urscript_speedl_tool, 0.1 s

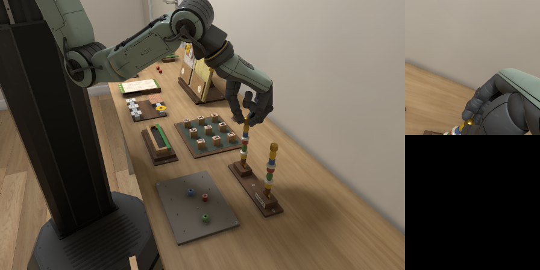R 104 353 627, 1 100 0, 100 -1 2, 6, tips 20 43 148, 31 68 150, 8 68 150, -14 52 67. Camera 528, 0 54 84, 100 0 0

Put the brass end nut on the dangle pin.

speedl(in_tool([0.000, 0.000, 0.000, 0.00, 0.00, 0.00]), a=5)
rq_move(231)
set_thumb([-0.005, -0.050, 0.010])
set_index([0.021, 0.030, 0.005])
set_middle([-0.011, 0.029, 0.005])
set_ring([0.000, -0.005, 0.011])
